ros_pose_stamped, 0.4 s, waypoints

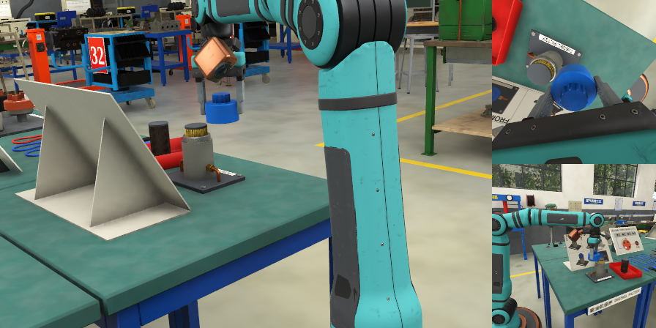R 635 -220 176, -1 0 -100, -80 -60 0, 73. Base. Camera -379 616 423, 72 -64 -28, -67 -74 -6
pose: {position: {x: 0.6351, y: -0.2198, z: 0.1756}, orientation: {x: -0.894, y: 0.449, z: 0.003, w: 0.000}}
gripper: {position: 0.0728}
base: {forward: 0.0000, left: 0.0000, turn_left: 0.000}

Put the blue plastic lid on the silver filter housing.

pose: {position: {x: 0.7057, y: -0.1979, z: 0.1747}, orientation: {x: -0.966, y: 0.260, z: 0.000, w: 0.002}}
gripper: {position: 0.0628}
